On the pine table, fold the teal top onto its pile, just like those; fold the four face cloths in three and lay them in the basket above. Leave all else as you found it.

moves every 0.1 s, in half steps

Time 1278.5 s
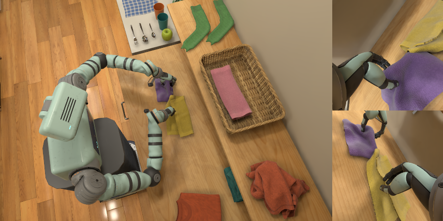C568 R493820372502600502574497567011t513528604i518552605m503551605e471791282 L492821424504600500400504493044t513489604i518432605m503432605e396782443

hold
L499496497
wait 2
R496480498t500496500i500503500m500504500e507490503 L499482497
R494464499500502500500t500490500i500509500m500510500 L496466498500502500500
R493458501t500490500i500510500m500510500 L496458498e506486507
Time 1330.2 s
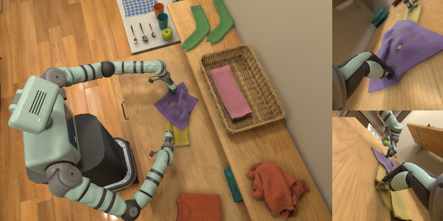C568 R492827343507594534519466592000t511532606i519544606m501544606e449779246 L498829414505600495422507563000t511453601i518463603m504468602e407781428

R520498494 L520498494 B491506500
R519498493 L518498495 B492505500
R516498494 L515500496 B492504500
R511498496 L511498494 B493504500
R508496497 L509498495 B495503500
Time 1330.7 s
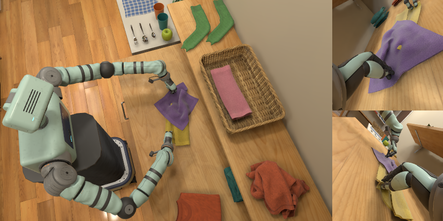C568 R492827343507594534519466592000t511532606i519544606m501544606e445780249 L498829413505600495422507563000t511453601i518463603m504468602e407778425

R505496498 L505500498 B497502500
R503498499
R501498498
hold
hold
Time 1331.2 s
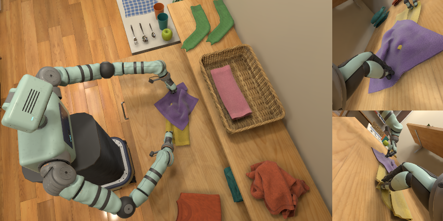C568 R492827343507594534519466592000t511532606i519544606m501544606e444780249 L498829413505600495422507562000t511453601i518464603m504468602e408777424

hold
R486498502498508499500 L497496501
R472498503496516500500
R466496502496520500500
R463496505497520501500 L496498498
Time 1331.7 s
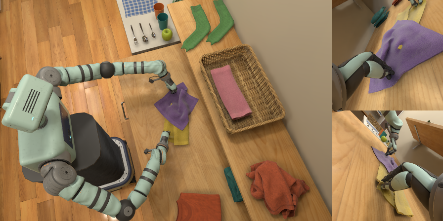C568 R487827343511595530530468590000t511532606i519544606m501544606e444777246 L498829413505600495422507563000t511453601i518463603m504468602e408777424

R461496508497520503500
R458498509497522503500
R458498509497526501500
R457498511497526501500
R458498514496528500500
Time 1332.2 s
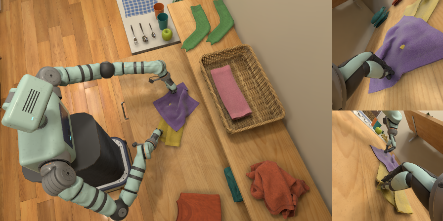C568 R476827346515596525550471582000t511533606i519544606m501544606e434790246 L498829413505600495422507563000t511453601i518463603m504468602e408777424

R458498516496528500500
R456498519497528503500
R457498522497528503500
R458500525497530501500
R459500527497530501500
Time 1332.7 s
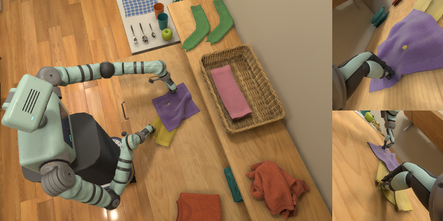C568 R465827352519597517571474565000t511533606i519544606m501544606e421805257 L498829413505600495422507563000t511453601i518464603m504468602e408777424

R460498530497528503500
R463498532497528503500
R465500532498528504500e460522568
R467500533498526504500e474512561
R471498535499524502500e485504557
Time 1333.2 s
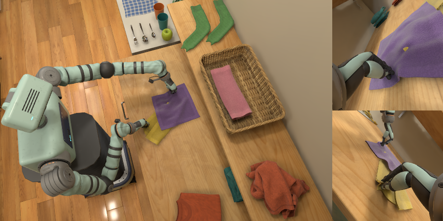C568 R456828361519598510586478545000t511533605i519543606m501543606e409812275 L498829413505600495422507563000t511453601i518463603m504468602e408777424

R473498534497522501500e480504557
R476498533498520504500e473502558
R479500532498520504500e474500556
R481500531499518502500e488494550
R482498529499516502500e500490542
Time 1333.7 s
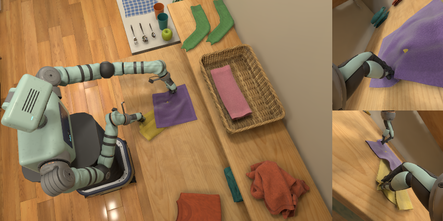C568 R451828369519598506593481530000t510533605i519543606m501543606e404813290 L498829413505600495422507563000t511453601i518463603m504468602e408777424

R485498528498516504500e507488538
R488500525500514504500e511488534
R493498515
R497498503500502500500
hold
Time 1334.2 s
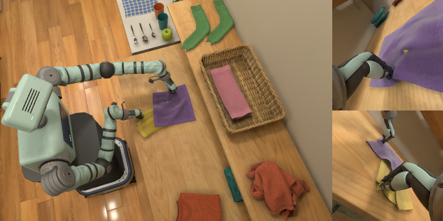C568 R448828374517598503596483521000t510533605i519543606m501543606e405810297 L498829413505600495422507563000t511453601i518464603m504468602e408777424

hold
Rt505528487m503490495
Rt504519492i498489495m502496497
Rt503500498i499505499m502508499e512496497
Rt502487499i499516500m501514499
Rt502484500i500519500m501516500
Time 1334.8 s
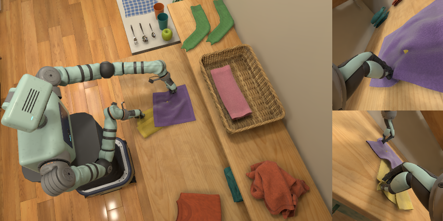C568 R448828374517599503596483521013t512528604i519553606m503553605e406810297 L498829413505600495422507563000t511453601i518464603m504468602e408777424

R501496498t502484499i498515499
Rt501487499i499505499m500505500
Rt501491499i499500500
hold
hold
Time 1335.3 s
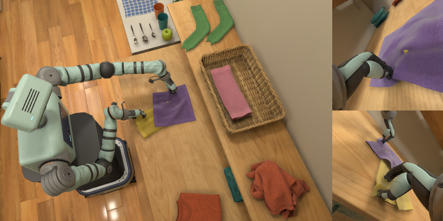C568 R449828374517599503596483521035t513513603i518561606m503561605e406810297 L498829413505600495422507563000t511453601i518464603m504468602e408777424

Rt500498501
Rt500500501
Rt500501501
Rt500502501
hold
Rt500503501
hold
Rt499503500
Rt499503500
R501498498t499501500i500501500m500501500 L496494498t504488493
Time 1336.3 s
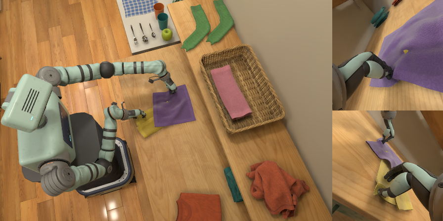C568 R448828374517599503596483521031t513517605i518561606m503561605e406810297 L498829413505600495422507563000t511453601i518463603m504468602e408777423

R501482498499498502500e515496500 L496480500500498500500t503497498i499504498m500494502
R502466496500496504500e526490501 L494464499500494500500t502516503i500489502m499482504
R503460493500494504500e530488501 L491456500501490498500t502526504i500478502m499473505
R506458492498492504500t500499500e533486500 L487456500501488498500t501528504i501479502m499472505
R513460486497492505500e540486494 L477462503500482500500t501530506i501480502
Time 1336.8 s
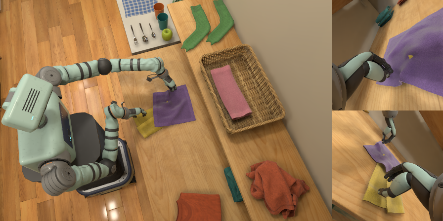C568 R450819373513599503596487526032t512517605i518562606m503562605e412808297 L496820414506600496417507556000t512454597i518458601m504462596e403777430

R523464480499490506500e544484485 L469464501499476502500i501479504
R532468473499488506500e540486479 L461470500501470503500t500530507i502480505
R538472469497488505500e538486475 L454474499501468503500i500488502m499484505
R541480468497488505500e545482468 L452480495499466502500t500507501i499497500m500495501
R540486470498488504500e557474458 L452488494499466502500
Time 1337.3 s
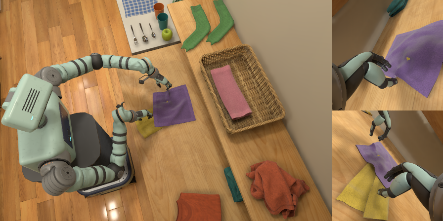C568 R460813366507600503593493537033t512517605i518562606m503562605e423804290 L484814415505600499404506529033t512484604i519438606m503438605e391780440

R540494470498488504500e558470454 L453494492499470502500
R541500473498490504500e546474457 L454498490499472502500
R540502475498492504500 L457502489499472502500
R539504476499492502500 L458504490499474502500
R536506479501492503500 L463506490501478503500
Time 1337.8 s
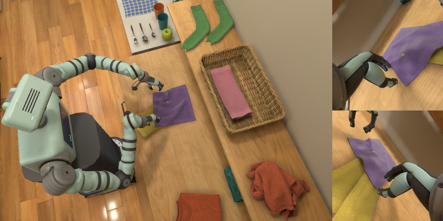C568 R471814359504600502589496545033t512517605i518562606m503562605e434798280 L473815413505600500400505503033t513484605i518438605m503438605e381784443

R531508481499494502500 L467508489501482503500
R518504489 L481504493499488502500
L493500497
hold
hold
hold
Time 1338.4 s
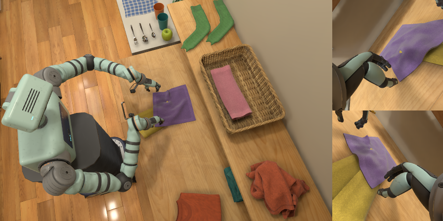C568 R474815357503600501588497547033t512517605i518562606m503562605e436796277 L469816412504600500400504496033t513484605i518438605m503438605e378786443

hold
R502502505500508500500 L503502497
R506506511500516500500 L509510495500498500500
R506510516500518500500 L511514494
R508512517501520498500 L511516494500496500500
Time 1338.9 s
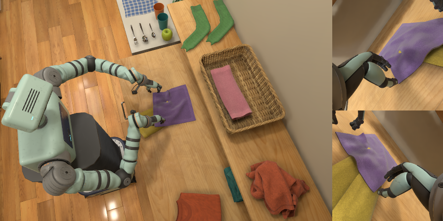C568 R476817360503600501593497537033t512517605i518562606m503562605e435797281 L471819411503600500400503494033t513484605i518438605m503438605e380787441

R507514514501520498500 L511518494
R506516511500518500500 L510518493503498499500
R505518509500514500500e504494515 L507518494
R504518506501510498500e511490505 L506518496
R504518502501506498500e511490501 L503520497
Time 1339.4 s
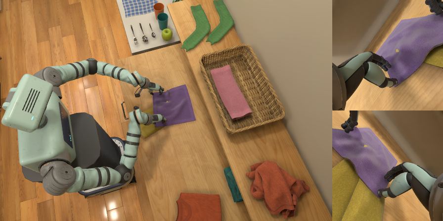C568 R478823363504600500597496523033t512517605i518562606m503562605e434796286 L474826410503600501400503493033t513484605i518438605m503438605e381790438

R502518501500504500500e509492500 L503518497
R500518500502504501500e504496500 L501514498
R498516499e500498500 L499512497
R498508499e500498500
R499500497500500500500t501500499
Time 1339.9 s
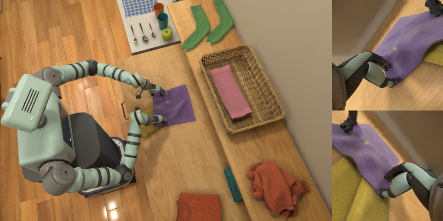C568 R478827364504600501598496521032t512517605i518562606m503562605e435795286 L475829410504600501400504493033t512484605i518438605m503438605e381790437

hold
Lt501500500i499500500
R498500499t501503500i500496500m500498500 Lt501496500i499503500m500503500
Rt500504500i500494500m500495500 Lt501494500i500505500m500505500
Li500505500m500505500
Rt500504500i500494499m500495500 Lt500495500i500506500m500505500
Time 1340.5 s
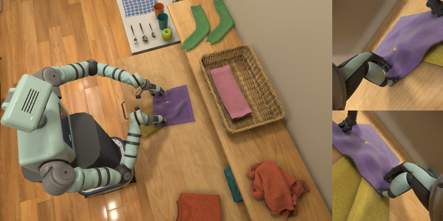C568 R478827364504600501598496521026t512519604i518557606m503558605e435795286 L475829410504600501400504493025t513480605i518442605m503442605e381791437

Ri500493499m500495500 Lt500495500i500505500m500505500
Rt500504500i500494500m500495500 Lt500495500i500506500m500505500
Rt500504500m500495500 Lt500495500i500506500m500505500
Rt500505500i500495500m500495500 Lt500495500i500506500m500505500
Rt500505500i500494500m500495500 Lt500495500i500506500m500505500
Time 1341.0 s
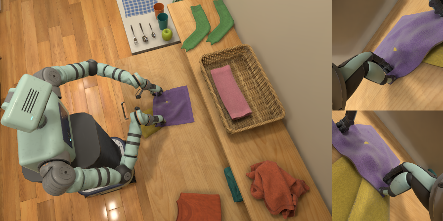C568 R478827364504600501598496521016t512523605i518551606m503552606e435795286 L475829410504600501400504493011t512474605i518450606m503450605e381791437

Rt500505500i500493500m500494500 L498502499t500494500i500507500m500505500
Rt501506500i500493500m500494500 Lt500494500i500507500m500505500
Rt501507500i500492499m500494500 Lt500494500i500508499m500505500
Rt501507499i500491497m500493499 Lt500492500i500508498m500506500
Rt501508499m500493499 Lt500497499i500504499m500506499
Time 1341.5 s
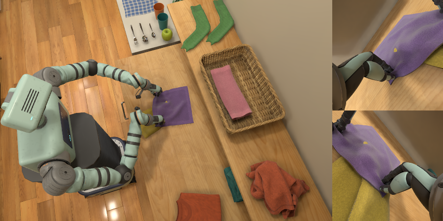C568 R478827364504600501598496521006t512526605i518545606m503545606e435795286 L475829410504600501400504493003t512471606i518455606m503455606e382791437

Rt501504499i499497499m500493499 Lm500507499
Rt501509498i499495499m501497499 Lt501484495i499510496m501506497
Rt502519494i498488496m501495497 Lt503474491i498515494m501507496
Rt503528489i498483492m501492495 Lt504466486i497519491m501509494
Rt504530487i498482491m501490494
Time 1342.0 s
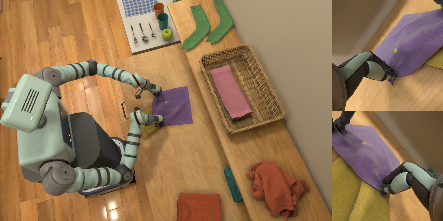C568 R478827364504600501598496521003t512527605i518542606m503543606e435795286 L475829410504600501400504493000t512470606i518457606m501457606e381791437

hold
hold
hold
hold
hold
L500504500
hold
hold
hold
R500502500
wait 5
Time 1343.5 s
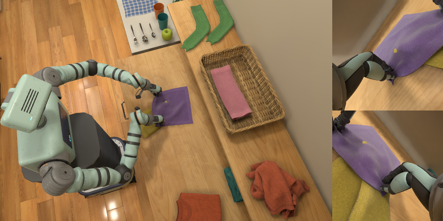C568 R478827364504600501598496521003t512527605i518543606m504543606e435795286 L475829410504600501400504493000t512469606i518457606m501458605e382791437

R499492497501498498500 L496494498499498497500
R501484494501494494500 L492484498499496493500
R502478492502492492500 L490476498500496491500
R500474491502492490500 L486468496502496492500
R501472489504490491500 L483466494502496492500
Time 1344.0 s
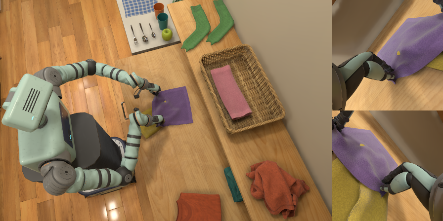C568 R479823363509600502596491526003t512528605i518543606m504543606e436795283 L473824410509600501401509490000t513469606i518456606m501458605e379791438

R501472487503490493500 L483468494502496492500
R504474486502490492500 L485470495502496492500
R506476487502488492500 L485472495501496494500
R505478489503490495500 L484474497501496494500
R505482489502492496500 L486478496501496494500
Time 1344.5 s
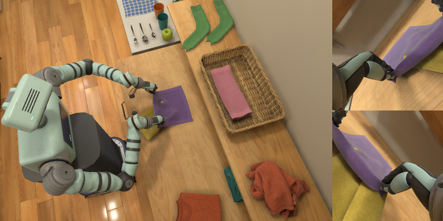C568 R480817360515599505592484535003t513528605i518543606m504543606e438793277 L469817409516599502402516487000t513469606i518456606m501458605e375792439

R503488493 L491486496
hold
Rt503528488
hold
hold
R504494500500498500500 L502494501502502501500
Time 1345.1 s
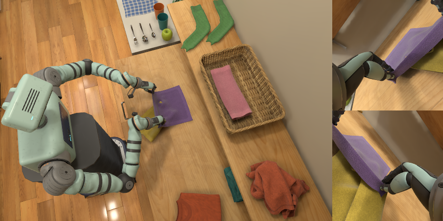C568 R481816359516599506591483537003t513528605i518543606m504543606e439793276 L468816408517598502403518486000t513469606i519456606m501458605e374792439

R511490501 L508492502
R515490500500498500500e515484500 L512492503499502502500
R517492501499498502500 L514492504499502502500
R516494503499498502500 L514492504499502502500
R518492504501496503500 L514494502499504502500
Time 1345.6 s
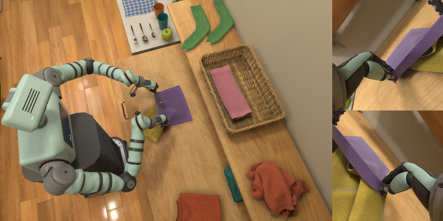C568 R485815360515599506591484539003t513528605i518543606m504543606e442790276 L471814409516599502402516487000t513469606i519456606m501458605e377790440

R519492502498496504500 L516494503500504504500
R521496503498498504500 L517496506500502504500
R522500506498498504500 L519498507500500504500
R522500506497496505500 L518500504499502506500
R522502504497496505500 L520502505499502506500
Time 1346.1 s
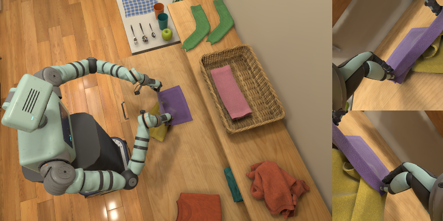C568 R491815362510599504590489542003t513528605i518543606m504543606e445786279 L477815411511599501401511490000t513469606i519456606m501458605e383788439

R522502506497496505500 L519502507499502506500
R522504506497496507500 L517504506501502507500
R520506505497496507500 L518508504500502509500
R516510503497494507500 L516510503498502508500
R516512503497496507500 L514514504498502508500
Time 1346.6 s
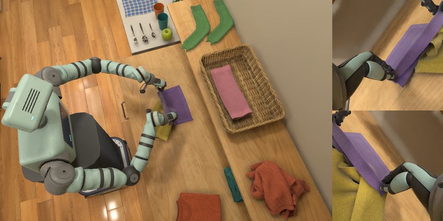C568 R497817363503600501589497546003t513528605i518543606m504543606e447782283 L482817412503600500400503492000t513469606i519456606m501458605e389785437

R513514501497498505500 L512514503501502507500
R511514501497498505500 L510514502501500507500
R508512502497498505500 L508512502499500506500
R506512501497500505500 L505512503500500504500
R504512500498500504500 L505512503500500504500
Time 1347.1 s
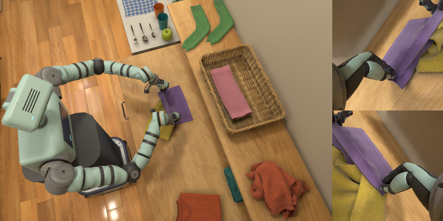C568 R500822364497600499588503547002t513527605i518542606m504543606e448780287 L485822413497600499400497493000t513469606i519456606m501458605e393784434

R503510499497500503500 L504510502500500504500
R501506498 L500506500
hold
hold
L498496499
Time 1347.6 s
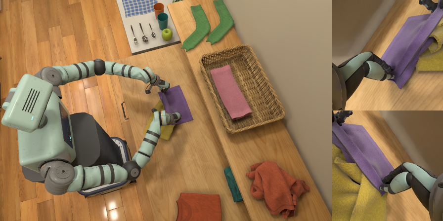C568 R501823365495600497588505547002t513527605i518542606m504543606e448780288 L486824414495600499400495493000t513469606i519456606m501458605e394784433

hold
hold
R501500498t502528488i498483492m500491495 L502496501t503470487i497519491m503507496
R503500499t501516494i499494497m499500498 L504496502t501483493i498508496m502500498
R503498499t500498498i500511500m498514499 L504498502t500504498i499491499m501486500
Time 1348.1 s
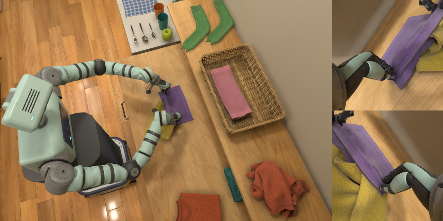C568 R502823365495600497588505547004t514528605i518544606m505545606e448779289 L487824414495600499400495493000t513468606i518454606m503456605e395784433

R503498499t499488499i500519500m498521500 L502498501t499516499i499483500m500479500
R503498499t499486500i500520499m499519500 L502496501t499519499i500482498m500480500
R503498499t499486500m500510500 L502496501i500487499m500489500
R503498499t499490500i500505500m500502500 L503496499t500506499i500495499m500497500
R502496501 L503496499t500501500
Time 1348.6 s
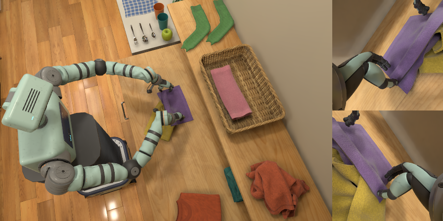C568 R503824365495600497588505547039t512512604i518565605m503564605e448779290 L488824414495600499400495493037t512486604i518436605m503436605e395784433

R502496501i500499500 L504496500
R503496499 L504496500
R503496499t501500500 L503496499
R503498499t501501500 L503496499
Rt500502500
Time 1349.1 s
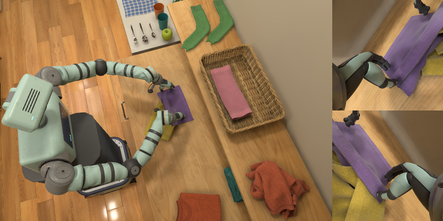C568 R504824365495600497588505547040t513510604i518564605m503563606e448778291 L489824415495600499400495493037t512485604i518436605m503436605e396783432

Rt500503500
R498496499t500504500
Rt500504500
Rt500504500
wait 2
Rt500502500
R497494497501500498500t500503500i500497500m500496500 L498494499501500498500t500496500i500502500m500503500
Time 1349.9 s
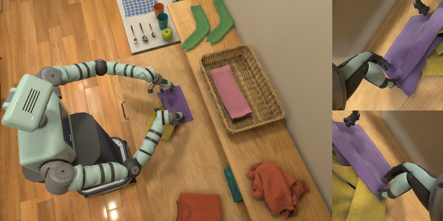C568 R504823366496600497588505547035t513515604i518564605m503563606e448778291 L489824415495600500400495493036t513485604i518436605m503436605e397783432

R495484496505500494500t500505500i500495500m500494500 L496484498501500494500t500495500i500504500m500505500
R495474497508500488500 L493474497501500487500t500495500
R491470496509500484500t499500500i500499500m500499500 L491470496502500481500i500504500m500504500
R485472493509500480500t500506499i500496499m500497499e499510469 L486472496501500478500t500498500i500503500
R477474492511500476500t500502500i500498500m500499500 L478476494501500474500t500494499
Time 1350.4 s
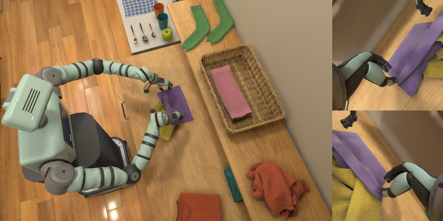C568 R503817365510599505588489547024t513521604i518558605m503557605e448780284 L488818414510599501401510493025t513480604i518441605m503442605e391785435

R469478490514500475500t501506499i500496499m500497499 L471480491503500470500t500499500
R463482490516500474500t501513496i500492498m500494498 L466484489503500469500t500495499i500502500m500502500
R462488487515500472500t500499500i500501500m500501500 L464488488502500468500t500502500i500501500m500499500
R464494488515500472500 L464496488502500468500m500499500
R467498489514500474500 L467502489503500470500m500499500
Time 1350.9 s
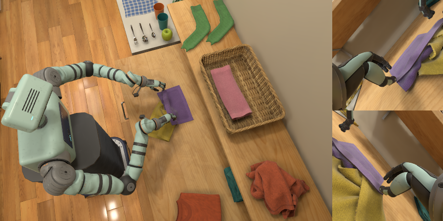C568 R495814363532593517582463544018t513525603i518556604m503556605e442790273 L480815412537593503407537493022t513478604i518443605m503442605e375794437

R470502493514500475500i500502501 L472504489503500470500
R474506495513500477500 L475506488502500472500
R477508494512500479500e478522481 L476508491502500477500
R478506494510498483500 L479508493502500481500
R488502497505500489500 L489504495501500489500
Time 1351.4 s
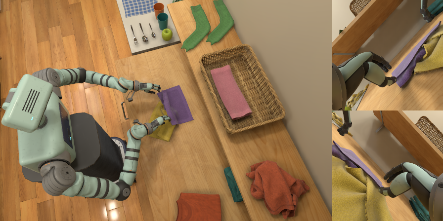C568 R488815362550582527572443539023t513522604i518558605m503557605e435797267 L474817410557582504418557494024t513479604i518443605m503442605e361803432

R496500498502500496500
hold
hold
R499496497 L498498499
Rt500499500i500501500m500501500 Lt500502500i500498500m500499500
R501498498t500493500i500506500m500507500 L503500499501500498500t500507500i500492500m500493500
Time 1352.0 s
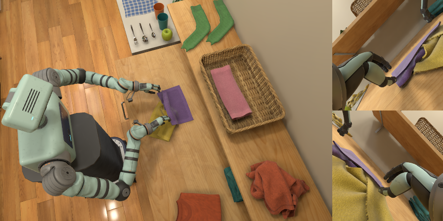C568 R488816362552581528571441538024t513521604i518558605m503558605e434797267 L474818410558581504419558494024t513479604i518442605m503442605e360804431

R504500500t500492501i500508500m500508500 L511504501t500508500m500492500
R506500501i500506500 L514508502m500494500e515494500
R507500499501500498500 L514508502
R507502499 L514508502501500498500
R507502499502500496500 L514508502
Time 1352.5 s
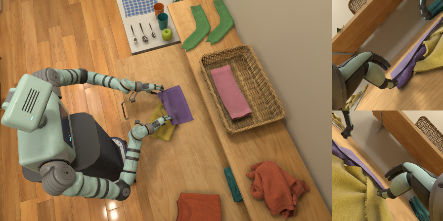C568 R490817362552581528571441538039t513514605i518565605m503565605e434797267 L478820410559580504420559494040t512487604i518435605m503434605e363803430

R506502501 L514506502500500496500
R508504502502500496500 L514506502
R510504502502500496500 L514504504502500496500
R510504502503500495500 L514504504501500494500
R512502503504500495500 L513502501501500494500
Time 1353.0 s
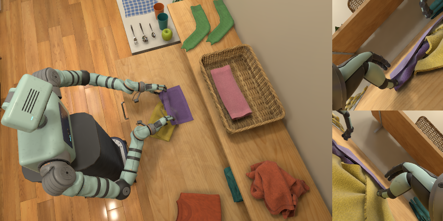C568 R493818362555578529569438537039t513513605i518565605m503565605e434797268 L482822411562578505422562494040t512487604i518435605m503434605e366804428

R513502501503500497500 L512500503500500496500
R514498502 L514498504
R514498504 L514496504
R514498504 L514496504t500500501
R514496502 L512496503
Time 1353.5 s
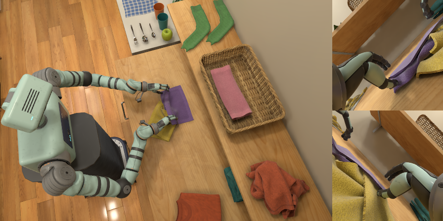C568 R498819364556577530568436536039t513513605i518565605m503565605e435796270 L487823413564577504423564494040t513487604i518435605m503434605e369804427

R514494504 L512494503
R512492503 L510494502502500501500
R510490502499500502500 L508492502501500503500
R510486502498500504500 L508488502500500504500
R513484501496500505500e519482507 L510486502500500504500
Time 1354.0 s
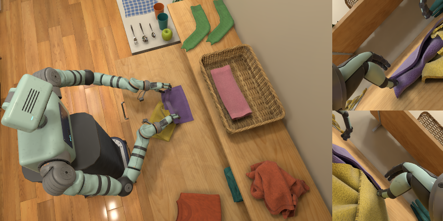C568 R501817365555578530569437537039t513513605i518565605m503565605e438794272 L490822414562578505422563494040t513487605i518435605m503434605e373802428

R513486501496500505500e521480507 L510486502499500506500t500500499
R514488504497500505500 L510486502499500506500
R514488504497500507500 L512486503499500506500
R514488504497500507500 L513488501500500509500
R514492504497500507500 L513490501500500509500
